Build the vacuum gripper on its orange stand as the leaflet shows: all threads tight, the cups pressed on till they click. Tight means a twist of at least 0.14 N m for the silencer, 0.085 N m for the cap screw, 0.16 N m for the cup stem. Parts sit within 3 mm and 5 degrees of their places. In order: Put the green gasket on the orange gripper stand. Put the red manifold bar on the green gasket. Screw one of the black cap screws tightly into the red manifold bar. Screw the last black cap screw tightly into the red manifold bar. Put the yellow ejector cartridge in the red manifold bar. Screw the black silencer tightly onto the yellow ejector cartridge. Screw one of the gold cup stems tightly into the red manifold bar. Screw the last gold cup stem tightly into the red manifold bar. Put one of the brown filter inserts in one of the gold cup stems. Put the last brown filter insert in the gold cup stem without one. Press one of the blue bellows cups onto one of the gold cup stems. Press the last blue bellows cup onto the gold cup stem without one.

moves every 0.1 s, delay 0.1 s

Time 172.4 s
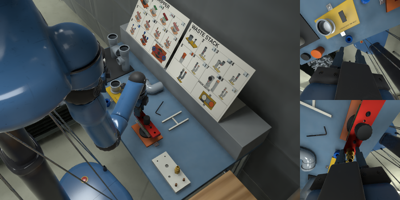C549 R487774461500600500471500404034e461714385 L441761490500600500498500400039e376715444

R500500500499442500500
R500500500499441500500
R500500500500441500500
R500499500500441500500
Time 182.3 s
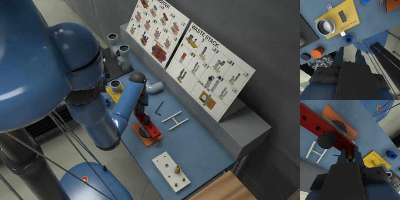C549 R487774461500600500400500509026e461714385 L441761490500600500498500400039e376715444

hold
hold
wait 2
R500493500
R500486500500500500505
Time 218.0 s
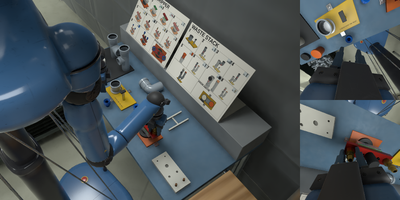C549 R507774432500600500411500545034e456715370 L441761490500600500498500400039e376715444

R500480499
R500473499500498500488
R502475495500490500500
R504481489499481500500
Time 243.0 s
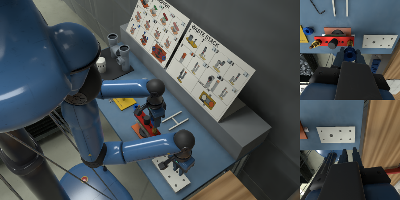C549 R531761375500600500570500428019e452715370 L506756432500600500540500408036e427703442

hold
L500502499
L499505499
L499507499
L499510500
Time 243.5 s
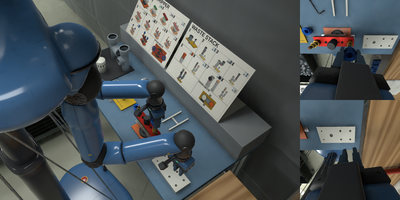C549 R531761375500600500570500428019e452715370 L506758432500600500540500408036e427703442

L500512500
L500513500
L500512500
L500510500
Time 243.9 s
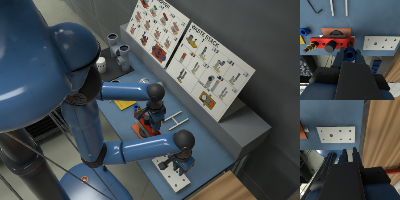C549 R531761375500600500570500428019e452715370 L506763432500600500540500408036e427703442

L500506500
hold
hold
hold
L499501499
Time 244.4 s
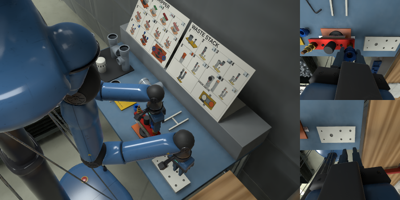C549 R530761375501600500570500428019e452715370 L506764432500600500540500408036e427702442

L499498499
hold
hold
hold
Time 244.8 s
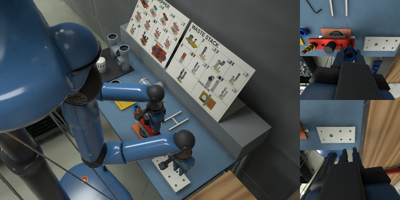C549 R531761375500600500570500428019e452715370 L506764432500600500540500408036e427703442

L500498499500500500514
L500498499500500500510
hold
hold
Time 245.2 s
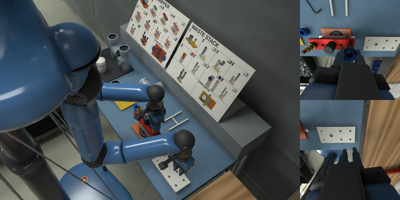C549 R531761375500600500570500428019e452715370 L506764432500600500540500408036e427703442

L499499500
hold
hold
hold
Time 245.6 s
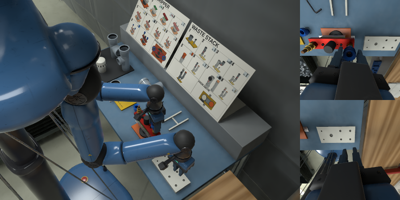C549 R531761375500600500570500428019e452715370 L506764431500600500540500408046e427703442

L500494500
L500487500500500500506
L499480503500499500500
L497476507
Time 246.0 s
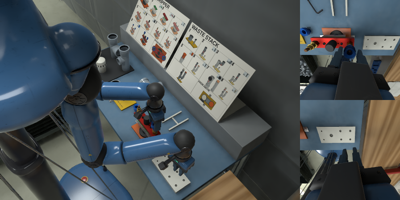C549 R531761375500600500570500428019e452715370 L506760432500600500540500409046e427703442

L493482514500498500500
L489492522500496500500
L485498531500495501500
L483499538500493501500
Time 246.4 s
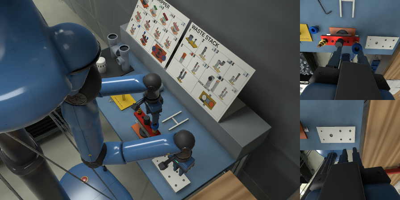C549 R531761375500600500570500428019e452715370 L503753439501600500544499410052e424704444

L481500540500492500500
L481500540501491500500
L481502541501490500500
L482505541500490500500
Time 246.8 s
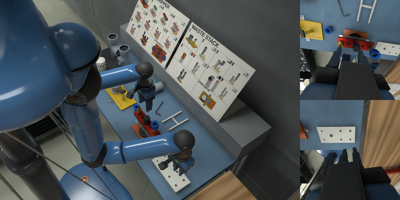C549 R531761375500600500570500428019e452715370 L494753457500600500556500417052e416708450

L481512540500491501500
L482520539501492501500
L484529535501493500500
L486535529500495500500
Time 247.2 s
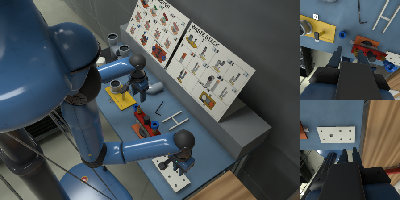C549 R531761375500600500570500428019e452715370 L486760475500600500566500425052e410710455

L490536520500497500500
L495536511
L498534505
L500530501
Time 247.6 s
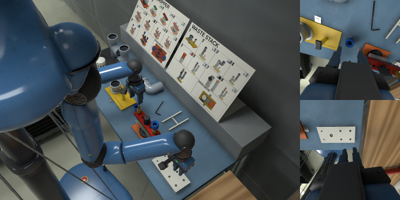C549 R531761375500600500570500428019e452715370 L482778482500600499569500428052e407711457

L500522500
L500513500
L500505500
hold
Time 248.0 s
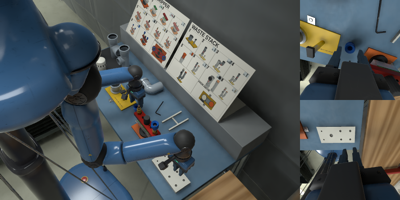C549 R531761375500600500570500428019e452715370 L482785482500600500569500428052e408710457

hold
hold
hold
L500505500500499500500
L500510500
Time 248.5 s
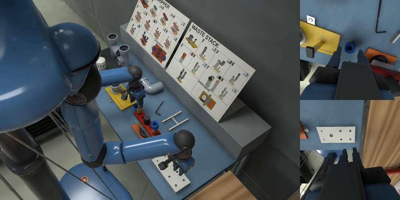C549 R531761375500600500570500428019e452715370 L482786482500600500569500428052e408710457

L500516500
L500519500
L500517500
L500512500
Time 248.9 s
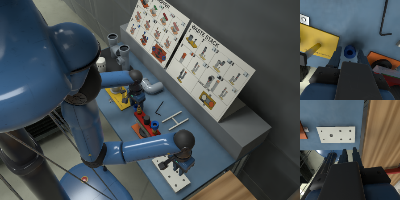C549 R531761375500600500570500428019e452715370 L482793482500600500570500428052e410710458

hold
L500501500
hold
L499500499500500500460
L500500499500500500460
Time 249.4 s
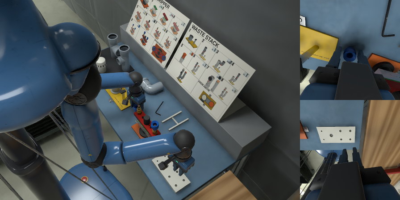C549 R531761375500600500570500428019e452715370 L482795482500600500570500428052e411709458

L500500500500500500460
hold
hold
L500500500500500500460
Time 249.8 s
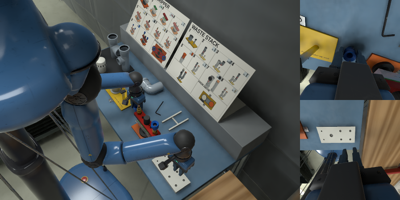C549 R531761375500600500570500428019e452715370 L482795482500600500570500428035e411709458

hold
hold
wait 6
L500493500
L500484500
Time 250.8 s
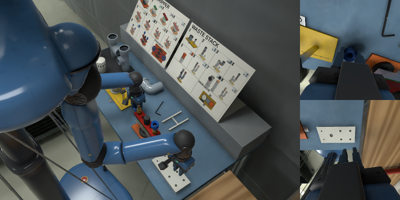C549 R531761375500600500570500428019e452715370 L482795482500600500570500428035e411709458

L500472500
L500462500
L499457500
L500456499
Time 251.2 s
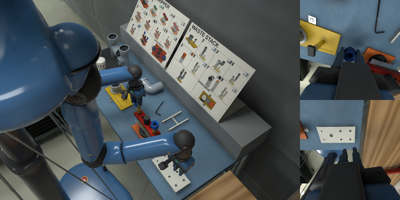C549 R531761375500600500570500428019e452715370 L482781482500600500570500428035e408711457

L501456495
L502456489
L504460478
L506466469
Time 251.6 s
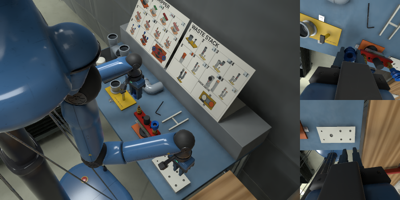C549 R531761375500600500570500428019e452715370 L484760477500600500570500428035e407711455

L507479464
L507491464
L506501473
L504506483
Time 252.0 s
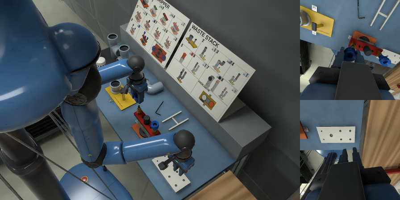C549 R531761375500600500570500428019e452715370 L486754464500600500570500428035e408711452

L502505492
hold
hold
hold
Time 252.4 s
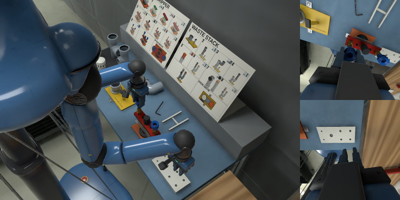C549 R531761375500600500570500428019e452715370 L487756461500600500570500428035e409711451

hold
L500505500
L499511500
L499514500
L500515500
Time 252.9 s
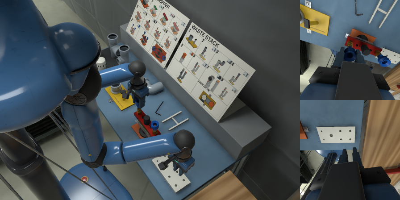C549 R531761375500600500570500428019e452715370 L487758461500600500570500428035e408711451

L500515500
L500512499
L500506499
L500504500
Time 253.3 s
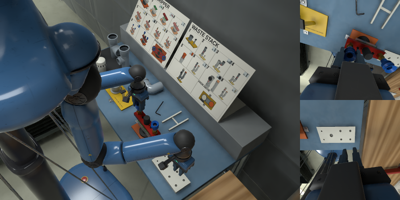C549 R531761375501600500570500428019e452715370 L487764461500600500570500428035e408711451

hold
hold
L500501500
L500498500
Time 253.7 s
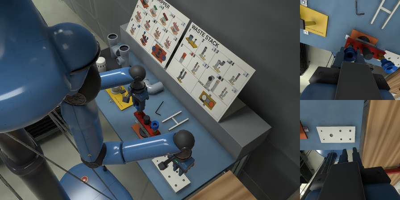C549 R531761375501600500570500428019e452715370 L487764461500600500570500428035e408711451

hold
hold
L500498499500500499500
hold
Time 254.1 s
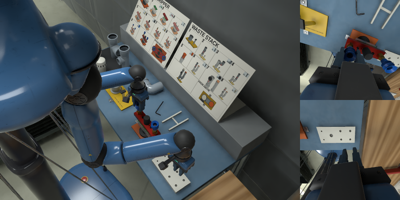C549 R531761375500600500570500428019e452715370 L487764461500600500570500428035e408711451

L500498500500500500514
L500498500500500500511
hold
hold
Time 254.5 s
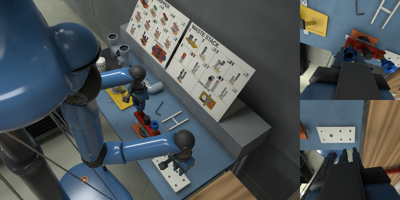C549 R531761375500600500570500428019e452715370 L487764461500600500570500428036e408711451

hold
hold
hold
hold
L500491499
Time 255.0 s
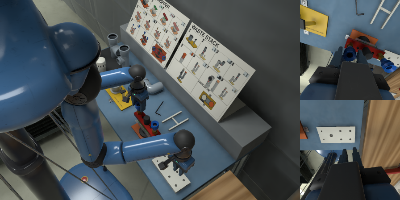C549 R531761375500600500570500428019e452715370 L487764461500600500570500428046e408711451

L499482499
L495477500
L489477501
L477485502
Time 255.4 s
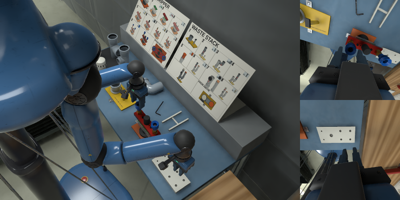C549 R531761375500600500570500428019e452715370 L485756461500600500570500428046e408711451

L465495503500500500524
L454501504
L450505505
L456514504
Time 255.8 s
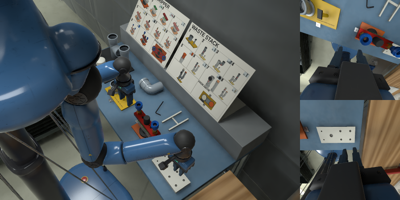C549 R531761375500600500570500428019e452715370 L466754462500600500570500428059e389715449

L467522503
L481522501
L492517500
L498509500
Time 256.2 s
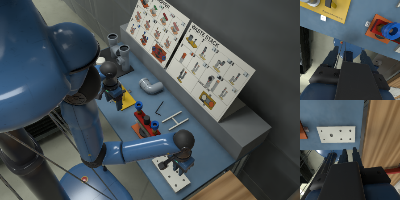C549 R530761375501600500570500428019e452715370 L457762463500600500570500428070e379715448

hold
L500500500
hold
hold
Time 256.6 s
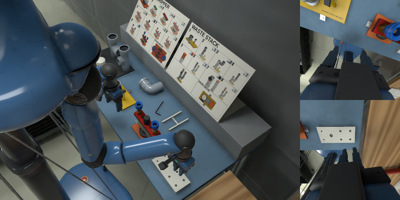C549 R531761375500600500570500428019e452715370 L456764463500600500570500428070e378715447

hold
hold
hold
hold
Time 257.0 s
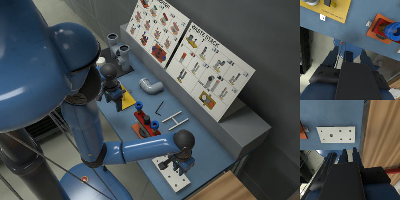C549 R531761375500600500570500428019e452715370 L456764463500600500570500428070e378715447

hold
hold
hold
hold
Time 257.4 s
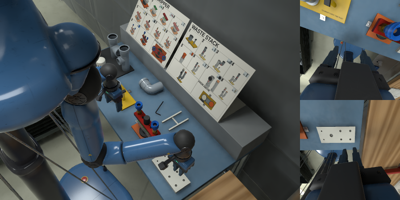C549 R531761375500600500570500428019e452715370 L456764463500600500570500428070e378715447

done
